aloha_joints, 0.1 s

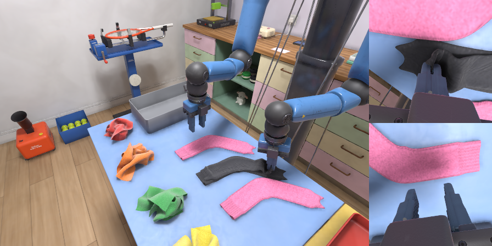R joints -16 9 98 0 -107 -74, 472 -100 102, 0 0 -100, 100 0 0, 40. L joints -15 -12 107 -5 -101 44, 337 169 30, -7 11 -99, 50 -86 -13, 3. Torso joints 757. Base. Camera 850 402 607, -42 -66 -62, -83 56 -3
[-0.258, -0.207, 1.873, -0.094, -1.762, 0.771, 0.03, -0.286, 0.160, 1.705, 0.003, -1.867, -1.287, 0.42, 0.757, 0.000, 0.000, 0.000]

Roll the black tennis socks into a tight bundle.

[-0.320, -0.156, 1.836, -0.155, -1.846, 0.817, 0.00, -0.286, 0.160, 1.705, 0.004, -1.866, -1.287, 0.42, 0.757, 0.000, 0.000, 0.000]
